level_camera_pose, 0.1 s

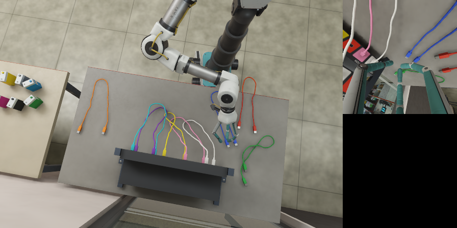R 269 1118 99, 14 81 -57, 96 2 28, 18, tips 0 -29 200, 8 4 200, -7 4 199. Base. Camera 1218, 0 98 20, 100 0 0
R567779275514581443596502528018t500500500i500500500m500500500 B500500500

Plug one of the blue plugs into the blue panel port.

R574791275517581444595502532018
